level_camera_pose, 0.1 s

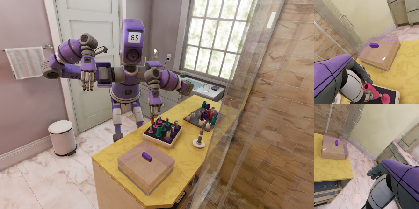R -315 332 806, 0 100 0, 17 0 -99, 96, tips 15 -12 123, 21 106 124, 4 106 125, -13 107 122. L 13 471 765, 0 100 0, -29 0 96, 12, tips 15 -33 124, 24 -59 126, 7 -61 125, -10 -43 56. Base. Camera 621, 4 47 88, 100 -8 0
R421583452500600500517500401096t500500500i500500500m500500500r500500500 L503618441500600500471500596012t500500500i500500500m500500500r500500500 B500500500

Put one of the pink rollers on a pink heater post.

L503618441500600500472500596000t502489497i499507498m500504498r500501501
